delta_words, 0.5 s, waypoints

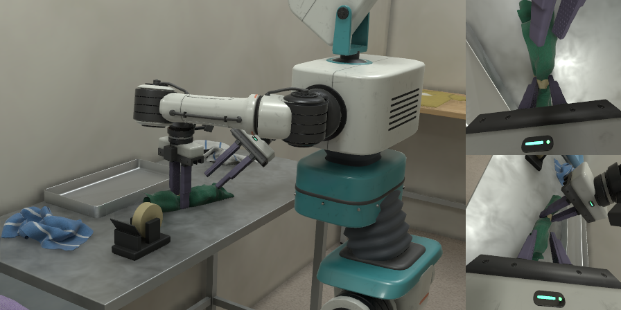R -31 559 1687, -72 65 -25, -68 -58 45, 34. L -119 610 1634, 0 100 1, 71 0 -71, 27. Base. Camera 1446, 1 28 96, 100 -3 0

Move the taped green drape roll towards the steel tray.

R right 32 up 46 away 44 tipaway 1 cw 5 tipright 15 L left 2 up 11 away 1 tipaway 0 close 4 B500500500
